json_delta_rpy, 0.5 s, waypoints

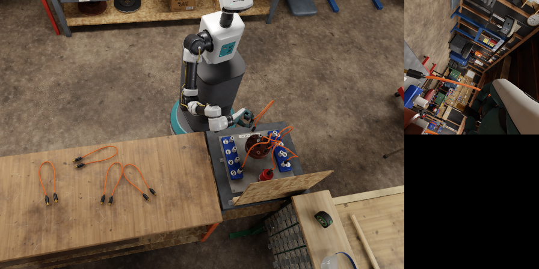R 527 -55 1029, 65 73 -20, -74 67 4, 2, tips 19 35 106, 18 60 107, 7 45 62, -10 43 56, -22 41 51. Base. Camera 1045 -763 2387, -37 28 -89, 43 90 10

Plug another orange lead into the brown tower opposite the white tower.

{"arm": {"position": {"x": 46.3, "y": -19.2, "z": 12.5}, "rotation": {"roll": -0.6, "pitch": -0.1, "yaw": -1.3}, "grip": 0.00, "thumb": {"thumb_x": 3.6, "thumb_y": 25.2, "thumb_z": -14.8}, "index": {"index_x": 8.1, "index_y": -31.6, "index_z": -31.2}, "middle": {"middle_x": 0.0, "middle_y": 0.1, "middle_z": 0.0}, "ring": {"ring_x": -0.2, "ring_y": -0.6, "ring_z": 0.4}, "little": {"little_x": 0.4, "little_y": 0.0, "little_z": 0.1}}}
